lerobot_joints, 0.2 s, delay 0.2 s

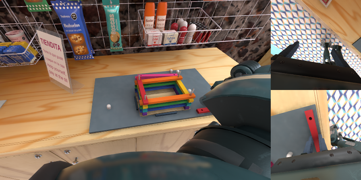R joints 75 127 -100 123 -95 66 111, 159 -526 31, 1 -1 -100, -91 41 -1, 19. L joints -18 128 27 86 125 -96 13, 420 419 337, 0 0 -100, 0 -100 0, 110. Torso joints 398. Base. Head -34 46. Camera 96 -45 474, 58 -39 -71, -56 -83 0
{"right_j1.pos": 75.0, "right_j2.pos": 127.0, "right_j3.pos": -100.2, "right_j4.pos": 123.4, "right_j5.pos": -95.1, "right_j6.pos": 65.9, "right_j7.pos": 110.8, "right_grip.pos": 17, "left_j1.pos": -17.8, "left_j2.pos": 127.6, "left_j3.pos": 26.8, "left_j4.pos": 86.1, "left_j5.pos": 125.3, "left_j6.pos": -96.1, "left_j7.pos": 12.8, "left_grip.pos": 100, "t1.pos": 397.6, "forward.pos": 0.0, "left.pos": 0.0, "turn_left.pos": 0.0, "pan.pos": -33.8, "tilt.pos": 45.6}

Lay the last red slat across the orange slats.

{"right_j1.pos": 76.2, "right_j2.pos": 126.7, "right_j3.pos": -86.2, "right_j4.pos": 126.1, "right_j5.pos": -88.1, "right_j6.pos": 79.0, "right_j7.pos": 98.8, "right_grip.pos": 0, "left_j1.pos": -17.8, "left_j2.pos": 127.6, "left_j3.pos": 26.8, "left_j4.pos": 86.2, "left_j5.pos": 125.3, "left_j6.pos": -96.1, "left_j7.pos": 12.9, "left_grip.pos": 100, "t1.pos": 398.2, "forward.pos": 0.0, "left.pos": -0.1, "turn_left.pos": 0.0, "pan.pos": -33.7, "tilt.pos": 45.6}
